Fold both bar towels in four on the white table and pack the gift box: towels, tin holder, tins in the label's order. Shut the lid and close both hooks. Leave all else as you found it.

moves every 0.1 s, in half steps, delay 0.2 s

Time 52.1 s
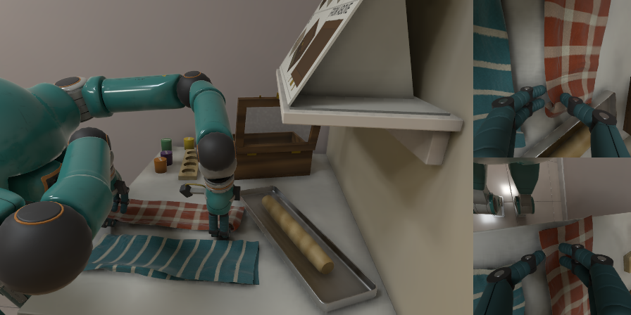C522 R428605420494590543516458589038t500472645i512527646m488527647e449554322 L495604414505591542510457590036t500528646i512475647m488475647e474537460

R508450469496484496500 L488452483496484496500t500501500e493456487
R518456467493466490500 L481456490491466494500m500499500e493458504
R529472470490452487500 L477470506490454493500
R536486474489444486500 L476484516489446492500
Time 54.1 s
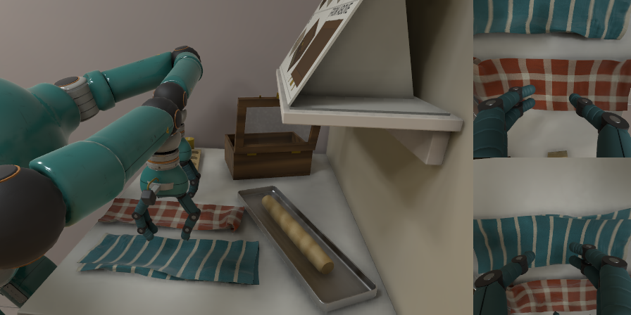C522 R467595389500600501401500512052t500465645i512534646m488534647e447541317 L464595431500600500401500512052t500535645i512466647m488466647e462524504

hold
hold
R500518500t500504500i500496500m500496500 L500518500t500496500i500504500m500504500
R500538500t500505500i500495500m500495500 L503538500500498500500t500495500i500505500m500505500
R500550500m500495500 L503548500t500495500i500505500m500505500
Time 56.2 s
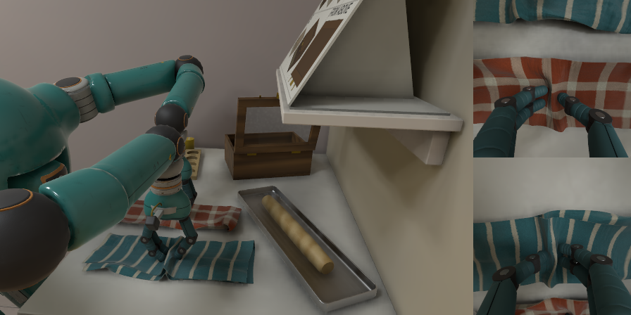C522 R468608389500600500401500512011t500487645i512515646m488514646e447548317 L465607431500600500400500509016t500518646i512487647m488484647e464531504

Rt500504500m500496500 Li500506500m500505500
R499502499t500504500i500496500m500496500 L499502501t500501500i500506500m500505500
R499496499t500504500m500496500 L499498501i500506499m500505500
R500490500t500499500i500496500m500496500 L499490501i500506499m500505500
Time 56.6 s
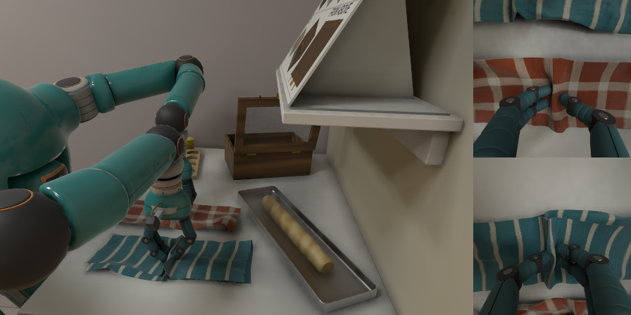C522 R468608389500600500401500512005t500490646i512512646m488511646e447547317 L465607431500600500400500509012t500519645i512492647m488489647e464531504

R500484500t500499500i500495500m500495500 L500484500i500506499m500505500
R500480500m500495500 L500480500m500505500e496484499
R500482500i500495500m500495500 L500480500i500503500m500505500e496484499
R500488500i500494500m500494500 L500488500m500506500e497490500
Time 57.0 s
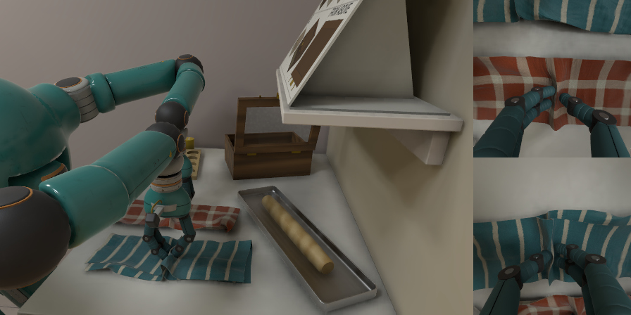C522 R468605389500600500401500512003t500489646i512510647m488508647e447546317 L465605431500600500400500509007t500520645i512498646m488494647e463529504

Ri500494499m500494499 Lt500492498i500505498m500506497
Ri500493499 Lt500497500i500501500m500503499
Rt500506498i500495498m500495498 Lt500496500m500501500
Rt500515493i500489494m500489494 Lt500498501i500494501m500495501
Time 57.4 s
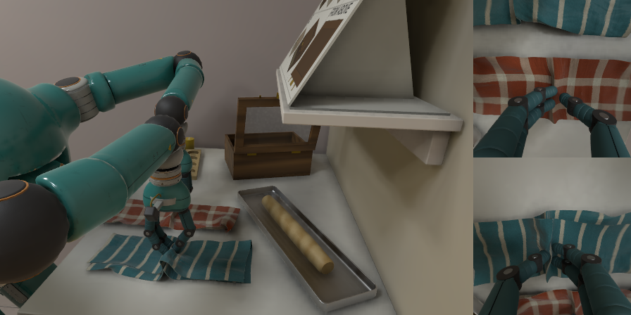C522 R468603389500600500401500512001t500487647i512506648m488504648e447545317 L465603431500600500400500509000t500516644i512502645m488501645e463528504

Rt500523488i500483491m500483491 Lt500497501m500496501
Rt500525487i500481490m500481490 Lt500496500
Lt500495500
Lt500495500
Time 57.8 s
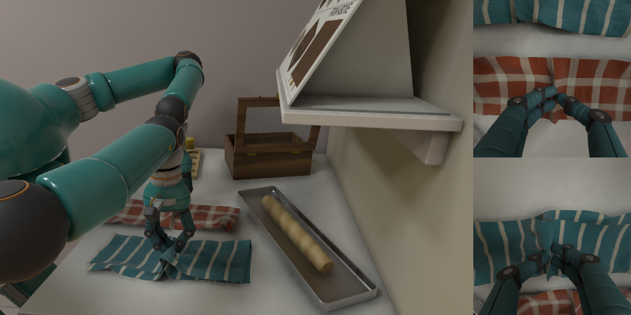C522 R468603389500600500401500512000t500488646i512505647m488504647e447545317 L465603431500600500400500509000t500514645i512497646m488497646e463528504

Ri500483491 Lt500496500
R497492500 L499492501t500495500
R490470502 L493470502t500495498i500505498m500504498
R479444502500502500500 L487444502t500487493i500511495m500510495
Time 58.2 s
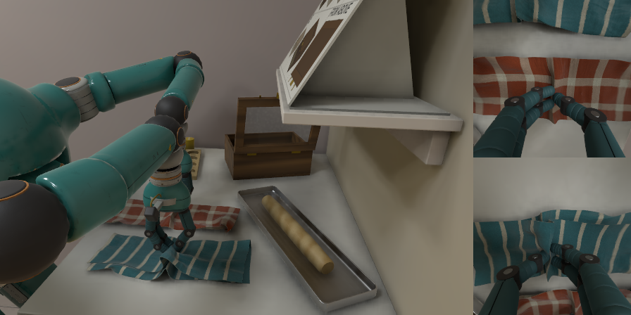C522 R467603389500600500401500512000t500488646i512504647m488504647e447545317 L465602431500600500400500509000t500508645i512496646m488496647e463528504

R469420503 L480422503t500482489i500515492m500515492
R459408505 L473408505t500489494i500509495m500509495
R449408506500500503500e493442504 L463406503501500501500t500497499i500503499m500503499
R439414508e492440506 L453412505503500503500t500501501i500499501m500499501
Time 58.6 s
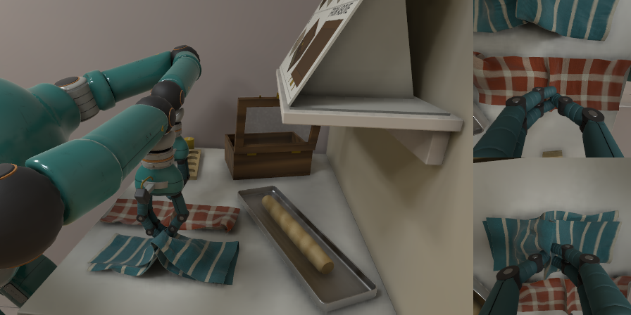C522 R462589389500600500401500513000t500488646i512504647m488504647e447537316 L461589431500600499400500509000t500504643i512499645m488499645e459520506

R432422509500500506500 L444420506503500506500t500501500
R431434508500500508500 L445432508503500508500
R445446508500500511500 L472454503502500513500
R473470505502500516500 L507484498500500517500e500498497
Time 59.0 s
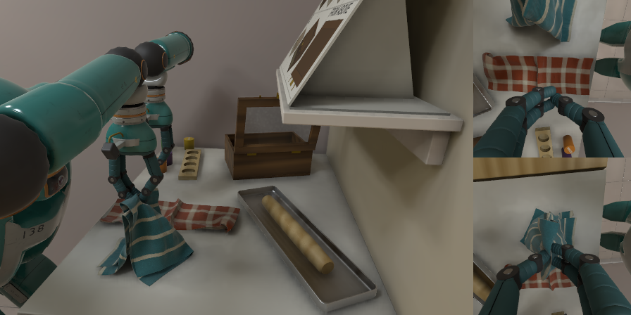C522 R449572391498600500401498513000t500488646i512504647m488504647e445525318 L450570432497600500400497509000t500506644i512498646m488498646e455512507

R524510498503500517500 L545520494502500518500
R564544492503500517500 L568546491503500517500t500499500m500501499
R578560489502500518500 L573558491502500516500
R575560489502500516500e511546506 L572558492500500514500
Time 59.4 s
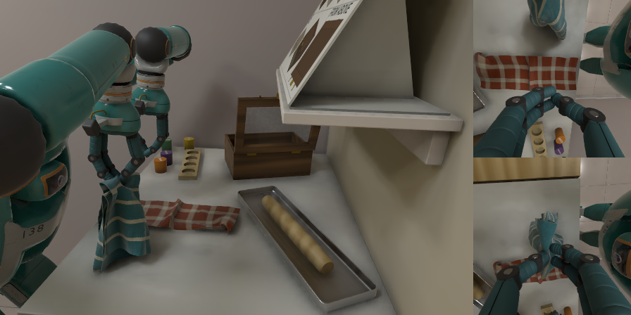C522 R449570391486599502402485513000t500489646i512504647m488504647e446529318 L456571432484599502402484509000t500507644i512498646m488498646e458515505

R569562492502500513500e511540511 L568560494500500511500
R566562492502500513500e510536513 L564560492500500511500
R565562491502500513500e513538521 L564560492500500511500
R565560491503500511500 L564558492500500511500
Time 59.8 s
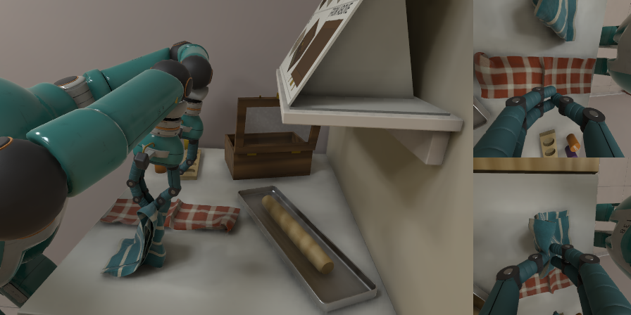C522 R464584389474596503404473512000t500489646i512504647m488504647e449538320 L470584430473596502404473509000t500506644i512498646m488498646e464524500

R565562491502500510500t500524487 L564560492500500511500
R564560492502500510500 L564558492500500511500
R564556492500500511500 L559554494503500511500e521536456
R558550492502500510500 L554548494502500510500e519528452
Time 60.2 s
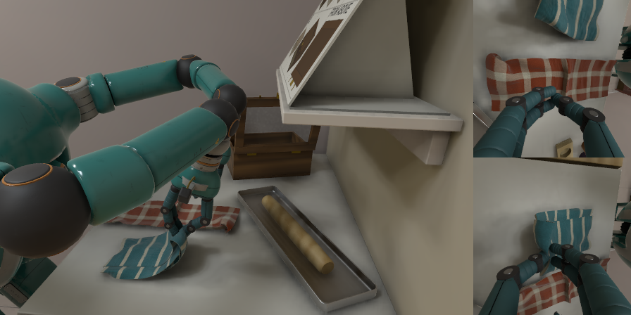C522 R478597387465593505407465512000t500489646i512504647m488504647e451547327 L484596429464593503407464509000t500506644i512498646m488498646e469534493

R545538494502500507500 L544536495500500508500
R530526495500500506500 L531524497
R516512498 L514514497
Lt500498499i500503499m500503499
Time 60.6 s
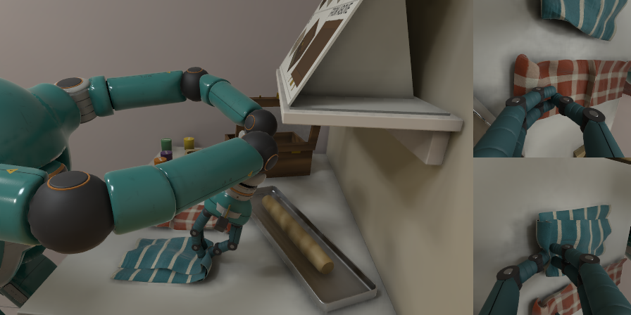C522 R487605386459591505410458511000t500489646i512504647m488504647e454551337 L492604428458591504410458508000t500506644i512498646m488498646e472539484

L500498500500500500500t500490495i500509496m500509496
Lt500483491i500514493m500515493
Lt500481489i500515492m500516492
hold
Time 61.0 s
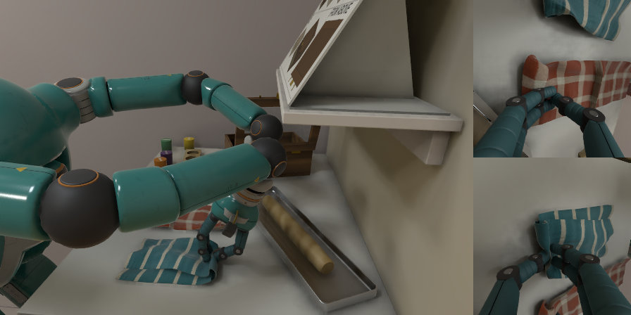C522 R489605386458591505410458511000t500489646i512504647m488504647e454551337 L493605428458591504410458508000t500505644i512500645m488500645e472540484

Rt500523488i500484492m500482491 L500496500500500497500t500485491i500512493m500513493
R500498500t500509494i500498497m500497496 L500486500500500492500t500498497i500498498m500499498
R503496500t500487499i500517500m500519499 L497474500498500487500t500519502i500477502m500481502
R506496500t500475499i500524500m500526499 L496466501498500484500t500526502i500470502m500467502
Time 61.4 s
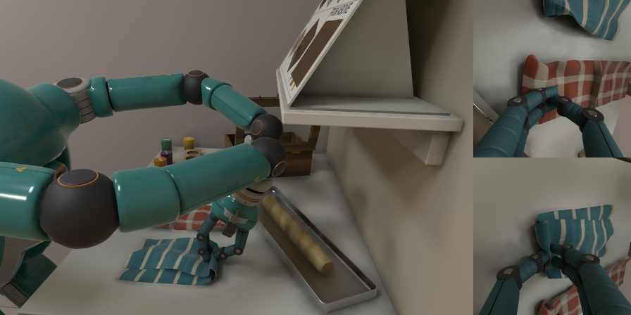C522 R489605386458591505410458511000t500489646i512504647m488504647e454551337 L494604428459591504409459508000t500504643i512500645m488501645e472538485

R506496500t500473501i500532500m500527500 L493464502498500482500i500474502
R508496500i500522500m500521500 L487466502498500479500t500519501i500480501m500478501
R511490500501500496500t500493500i500512500m500511500 L477472503497500480500i500489500
R513476498498500482500 L466482503497500483500t500506500i500494499m500496499
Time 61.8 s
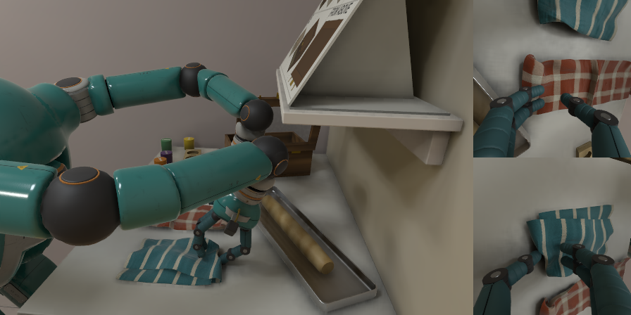C522 R490604386458591505410458512045t500467645i512529647m488528646e454551339 L493597428471596503405471509038t500527645i512474647m488472647e470532490

R514458494497500466500 L456490505500500486500i500498499
R510446487494504455500e485450435 L451496505500500489500
R497444469494510455500 L448500505498500490500
R472454437494520469500 L449502506498500490500
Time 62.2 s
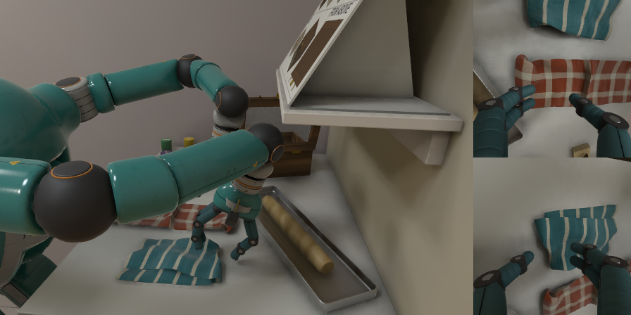C522 R493597384479598503403479513056t500463645i512536647m488535646e452544330 L484594429485599502402485509052t500535645i512466646m488466646e466528497

R447466409496532482500 L449502506500500492500e486484520
R428472396497538489500 L448502505500500492500
R413474401497542494500e421474389 L448502505498500490500
R396480418497546497500e415470403 L452502506498500490500
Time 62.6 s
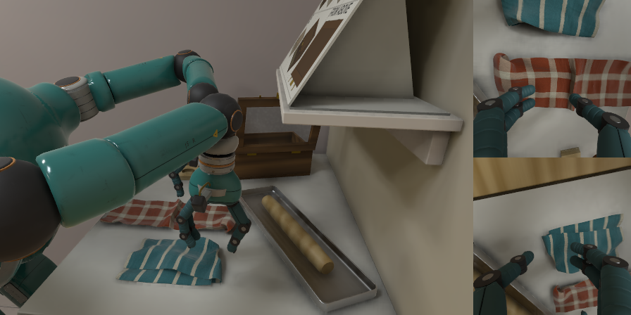C522 R484588367498600501406498534056t500463645i512536647m488535646e441538306 L473594430493600501401492509052t500535645i512466646m488466646e463525502

R382484435499550499500 L459502508500500492500
R378488451501550501500 L472502503
R386492465501544504500 L482502502500500497500
R413494477499532504500
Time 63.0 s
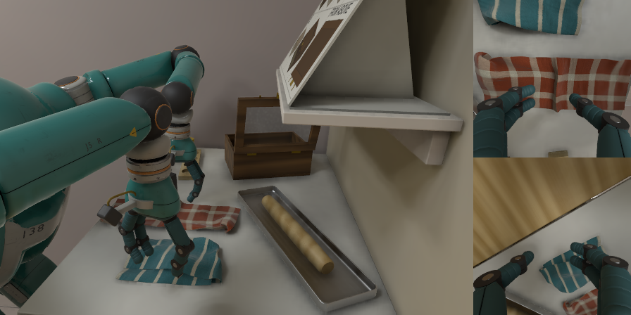C522 R464585353502600500421501562056t500463645i512536647m488535646e422532287 L465595431499600500400499510052t500535645i512466646m488466646e461524504

R443496487500520503500 L496500501
R473498493500510503500
hold
hold
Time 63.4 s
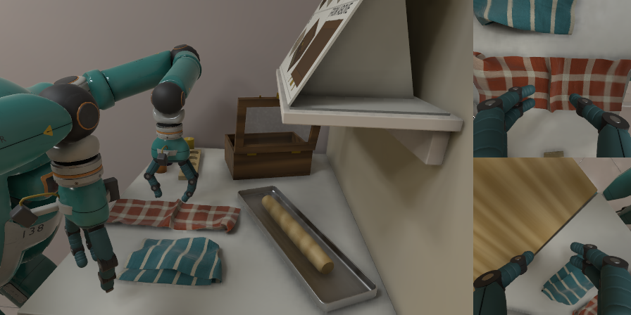C522 R447583348501600500436501577056t500463645i512536647m488535646e413530282 L463595431500600500400500509052t500535645i512466646m488466646e461524505

hold
hold
L501518499t500495500i500505500m500505500
L500538497
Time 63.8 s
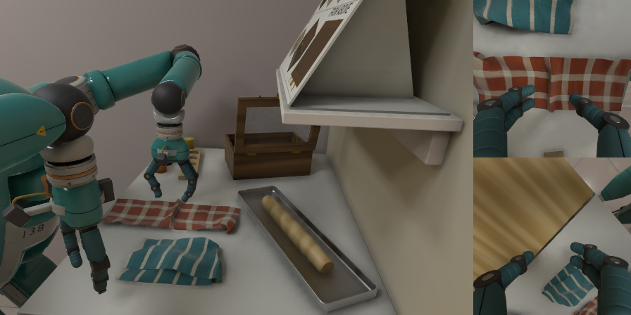C522 R447583348500600500436500577056t500463645i512536647m488535646e413530282 L463595431500600500400500509052t500535645i512466646m488466646e461524505

L500548497t500495500
L500548497t500495500i500505500m500505500
L501540499t500495500i500505500m500505500
L501528499t500495500m500505500
